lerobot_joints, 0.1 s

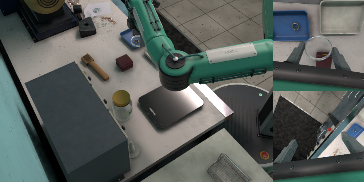R joints 107 49 -83 107 -74 104 -119, 531 -238 302, 0 0 -100, 0 100 0, 110. L joints 82 23 -83 86 82 -94 100, 637 67 95, 0 0 -100, -61 79 0, 67. Torso joints 532. Camera 433 927 893, 15 -58 -80, -97 -22 -2
{"right_j1.pos": 106.5, "right_j2.pos": 49.1, "right_j3.pos": -83.4, "right_j4.pos": 107.2, "right_j5.pos": -73.8, "right_j6.pos": 104.5, "right_j7.pos": -119.3, "right_grip.pos": 100, "left_j1.pos": 82.4, "left_j2.pos": 22.7, "left_j3.pos": -82.8, "left_j4.pos": 85.9, "left_j5.pos": 82.3, "left_j6.pos": -93.5, "left_j7.pos": 100.3, "left_grip.pos": 61, "t1.pos": 531.8}

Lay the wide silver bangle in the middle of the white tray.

{"right_j1.pos": 106.4, "right_j2.pos": 49.1, "right_j3.pos": -83.4, "right_j4.pos": 107.3, "right_j5.pos": -73.9, "right_j6.pos": 104.4, "right_j7.pos": -119.3, "right_grip.pos": 100, "left_j1.pos": 81.0, "left_j2.pos": 25.9, "left_j3.pos": -82.5, "left_j4.pos": 96.3, "left_j5.pos": 82.4, "left_j6.pos": -94.3, "left_j7.pos": 113.0, "left_grip.pos": 52, "t1.pos": 532.8}
